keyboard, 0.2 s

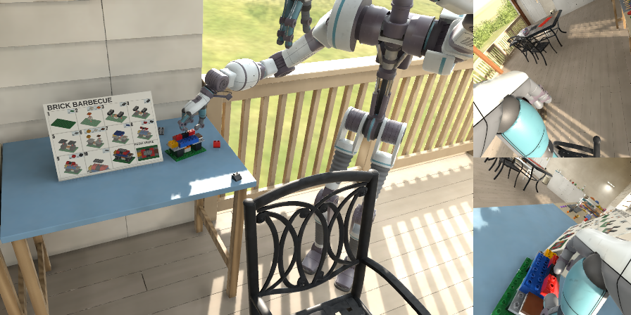R -144 932 1590, -15 98 -10, -75 -18 -63, 23, tips 24 28 134, 25 88 135, 9 55 81. L 179 325 1099, 0 100 0, 54 0 84, 119, tips 21 14 152, 30 -130 154, 6 -130 154. Base. Camera 1803, 4 56 83, 100 -7 0

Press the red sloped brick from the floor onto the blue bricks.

R> r6 middle 0 0 4
